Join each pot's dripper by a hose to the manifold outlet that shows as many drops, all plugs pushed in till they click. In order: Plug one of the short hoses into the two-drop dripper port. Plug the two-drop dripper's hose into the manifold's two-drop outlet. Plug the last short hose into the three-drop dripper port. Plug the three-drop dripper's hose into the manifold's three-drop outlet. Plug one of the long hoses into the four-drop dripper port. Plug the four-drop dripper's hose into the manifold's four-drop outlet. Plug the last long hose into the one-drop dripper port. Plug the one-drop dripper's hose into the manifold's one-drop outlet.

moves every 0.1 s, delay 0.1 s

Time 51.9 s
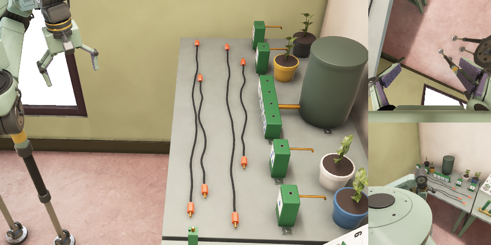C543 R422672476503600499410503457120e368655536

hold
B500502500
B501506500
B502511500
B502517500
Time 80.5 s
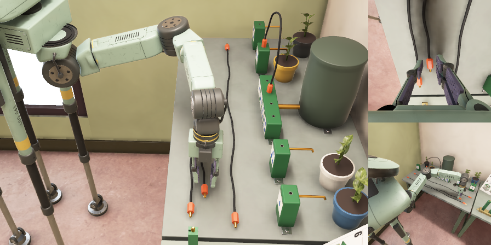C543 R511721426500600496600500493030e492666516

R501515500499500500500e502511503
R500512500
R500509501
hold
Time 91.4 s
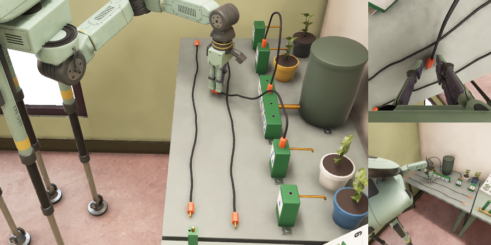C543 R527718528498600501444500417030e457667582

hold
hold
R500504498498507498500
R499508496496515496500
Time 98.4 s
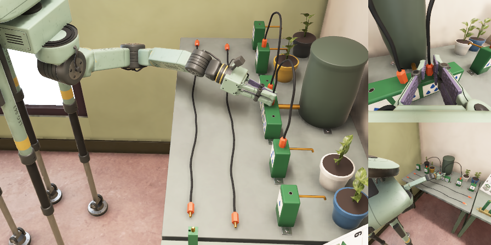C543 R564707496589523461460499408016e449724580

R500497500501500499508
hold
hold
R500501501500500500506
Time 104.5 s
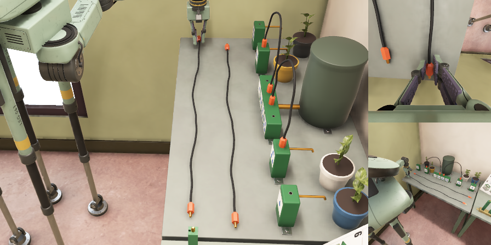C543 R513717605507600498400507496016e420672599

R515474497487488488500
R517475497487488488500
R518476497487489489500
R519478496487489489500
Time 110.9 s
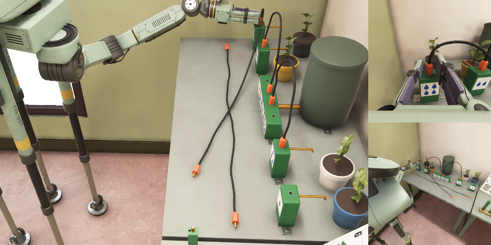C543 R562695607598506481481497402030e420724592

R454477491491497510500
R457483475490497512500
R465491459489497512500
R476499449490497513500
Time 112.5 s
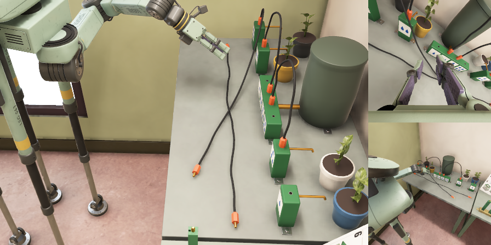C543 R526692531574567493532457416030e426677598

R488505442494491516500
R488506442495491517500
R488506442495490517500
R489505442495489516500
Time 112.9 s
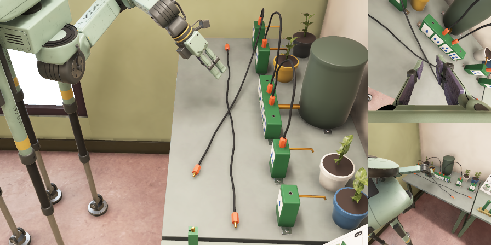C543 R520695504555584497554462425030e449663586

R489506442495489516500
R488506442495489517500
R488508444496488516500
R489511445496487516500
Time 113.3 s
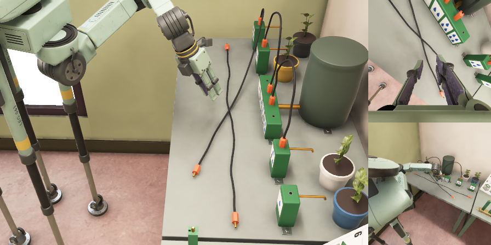C543 R516697483537593499572471437030e468654566

R490516448496487515500
R491521450495487515500
R491525453496487515500
R492529456496486514500
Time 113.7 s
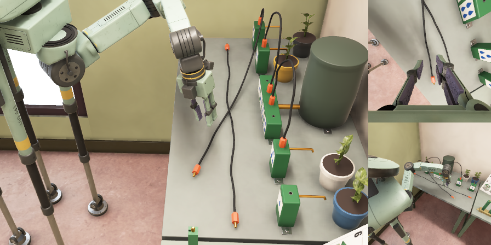C543 R511704462516599499587485453030e481655548

R492529460497487512500e521520467
R493528465497490509500e517519472
R494522473498494506500e509506479
R496514483
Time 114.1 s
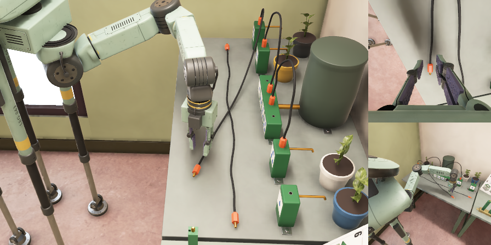C543 R508716447500600497595499468030e487661535

R498506491
hold
hold
R500500500
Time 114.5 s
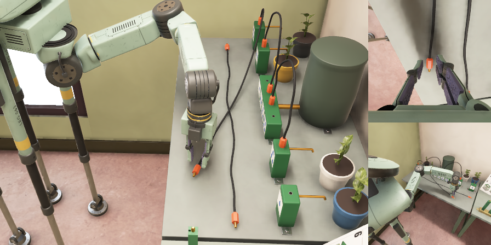C543 R507718443499600496595500469030e488661533

hold
R500502500
R500507501499501500500
R500512502499502500500
R500514501499503500500
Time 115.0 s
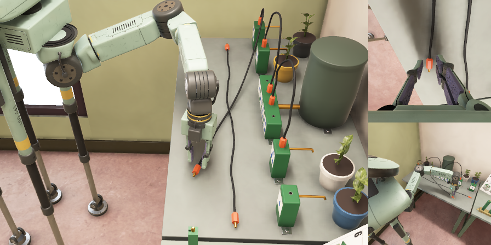C543 R507721443499600496595500468030e488662534

R500513500500503500500
R501511500
R500508500
hold
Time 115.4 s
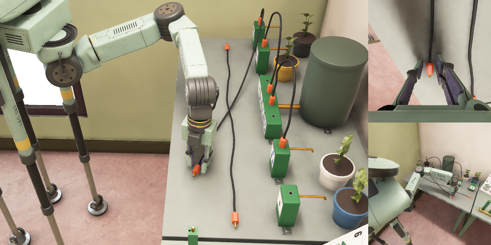C543 R508726443499600496594500466030e489664534

hold
R500500500500500500470
hold
hold
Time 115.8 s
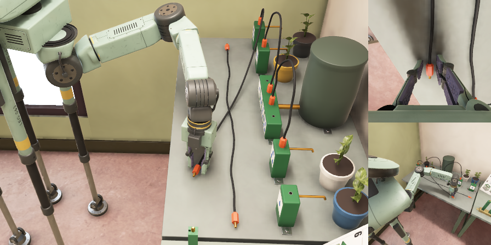C543 R507726443499600496594500466023e489664534

hold
hold
hold
hold
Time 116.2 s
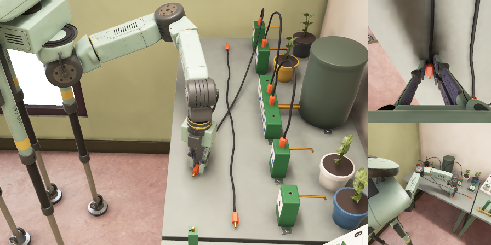C543 R507726443499600496594500466016e489664534

R502495502
R505489504500501499500
R510479508503504495500
R514472511506507491500
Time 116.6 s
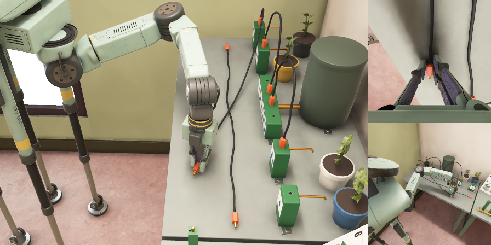C543 R510721445501600497593498463016e488662535

R518469514508509487500
R520471516510510485500
R522474518511510485500e495487500
R524477519511509485500e498496502
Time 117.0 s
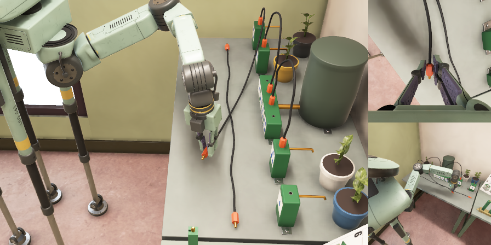C543 R516711451519598507587487452016e484652535

R524483519511508485500e496493503
R524486519512507484500e493486502
R523488519513507484500e496493503
R522489519512507485500e499500504
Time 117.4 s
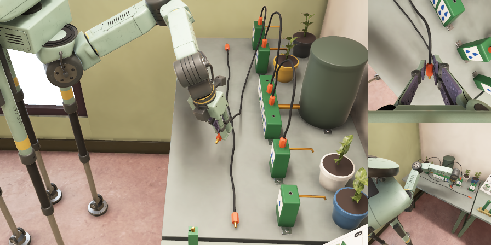C543 R527703459543588520575477438016e483649536

R522490519513506485500e497496504
R520490518513505485500e495491502
R520490517514505485500e498497502
R521491517514505485500e500502502
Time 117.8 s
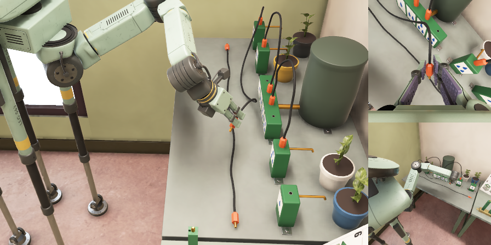C543 R535699466560575529566475429016e482648537

R521493515514505486500e499499500
R520493513514505486500e498494497
R520494512515505486500e501500499
R520497512515504486500e504507498
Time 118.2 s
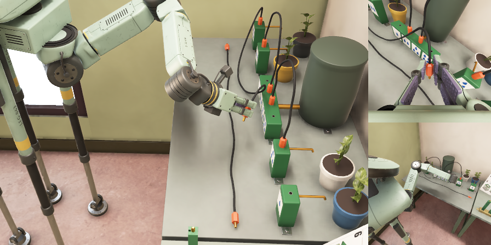C543 R545696472577551538554478419016e482648537

R520499511515504487500e503504496
R520499509516504487500
R520499507516504488500
R520502506516504488500
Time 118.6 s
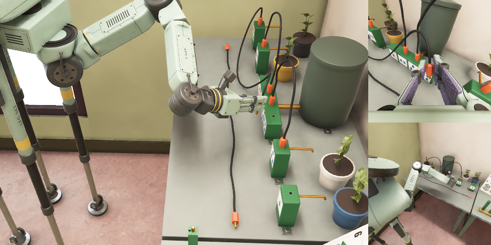C543 R552695476586530542547487413016e483648534

R521505507516504488500
R521508507515504489500
R516510505510502493500
R509511503
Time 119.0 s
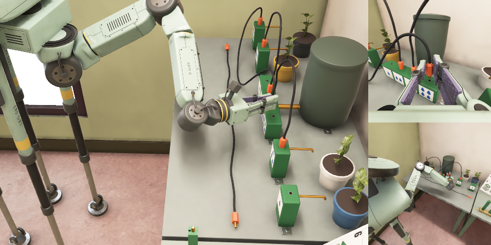C543 R561698479591507541542499409016e485651530

R504508502501500500500
R501504501
hold
hold
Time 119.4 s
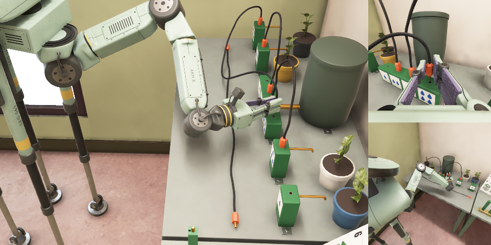C543 R562700479591505541541500409016e486652529

hold
hold
hold
R501504499
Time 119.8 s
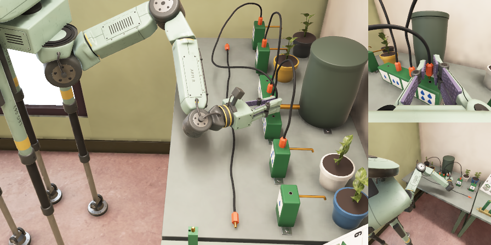C543 R562700479591505541541500409016e486652529

R501507499
R501509499
R500508500
R500508500
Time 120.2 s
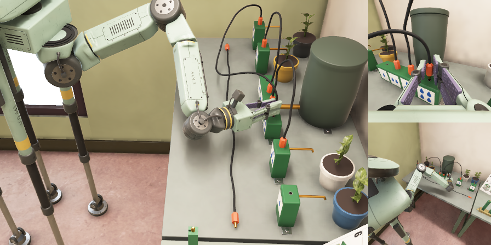C543 R563703479591505541541500409016e487654529

R500508500
R500509500
R501513501499500502500
R501517501499500504500
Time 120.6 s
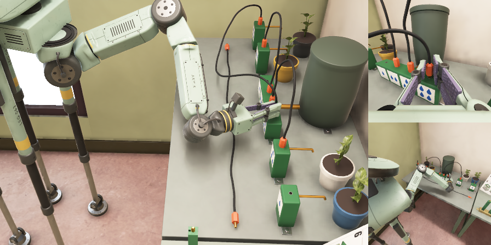C543 R563706479591504541542500409016e487656528

R502518501499500505500
R502522501499501506500
R503525501
R503525501499500506500
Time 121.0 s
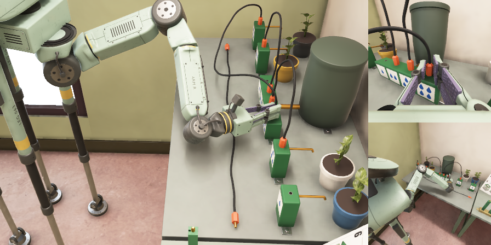C543 R563707479591505541541499409016e488657528

R503524501
R502518501499500506500
R501511501499501504500
R501505501500501503500e498495501
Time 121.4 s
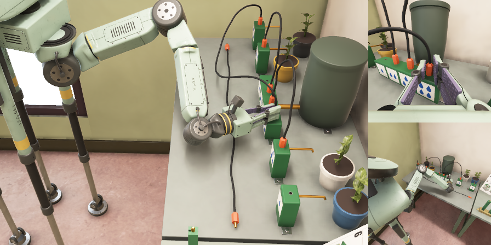C543 R563707479591505542542499409016e488658528

R500499500500500501500e498493499
R500498500
hold
hold
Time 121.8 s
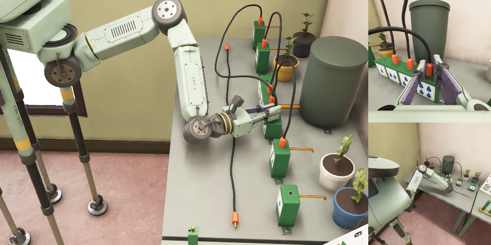C543 R563707479591506541541499409016e488656528

R500498500500500500510
R500498500500500500508
hold
hold
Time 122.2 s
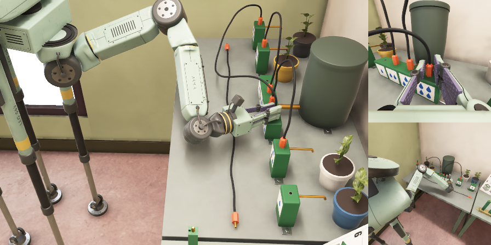C543 R563706479591505541541499409024e487656528

R498500500501500500506
R496498499
R489494495498500501500
R480488491495500502500
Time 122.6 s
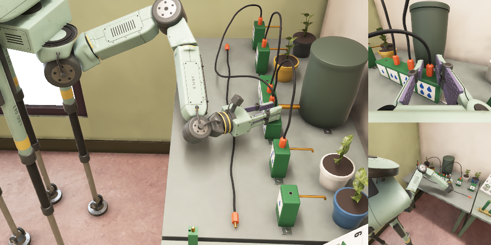C543 R561705478591506541541499409030e487655528

R475483489491500504500
R477483489486499507500
R482485490483498509500
R484487489482498510500
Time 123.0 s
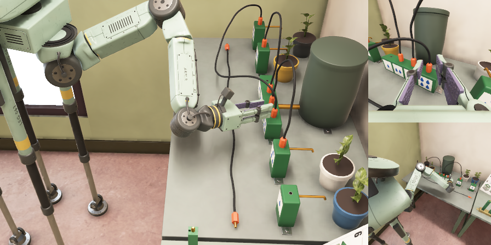C543 R552700475590518540542489410030e485651532

R486489488483497510500
R487491485483497511500
R491494484483497511500
R493496481483496512500
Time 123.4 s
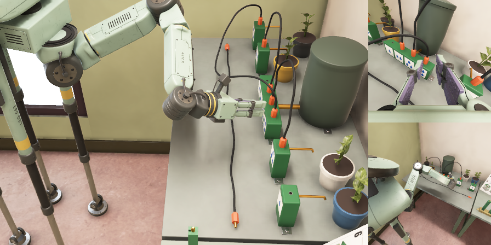C543 R546695468583544535549473417030e484653535

R495499479485496512500
R496501476485496513500
R497502475486495514500
R497503472486494514500
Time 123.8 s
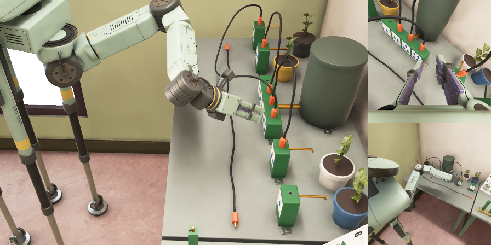C543 R544695459570565528560466428030e487657531

R496503469486493514500
R495504467486493514500
R494504465487492514500e505502469
R493504462489492513500e501493467
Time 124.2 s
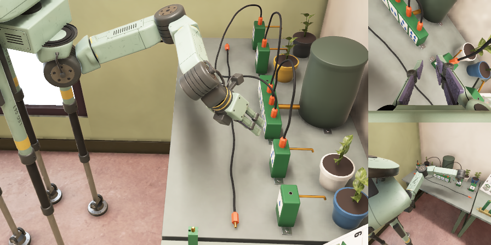C543 R542697446552583521574468441030e490661520

R492503459489491513500e501496463
R491505458489490514500
R490508458489489514500
R489512457490488513500e498506462
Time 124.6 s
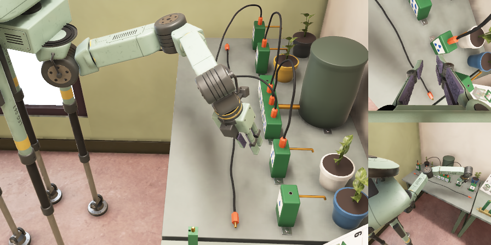C543 R539698431534593514586475455030e491662504

R488515459490488512500e497503465
R488518461491487512500
R489522466491486512500
R490526470491485511500
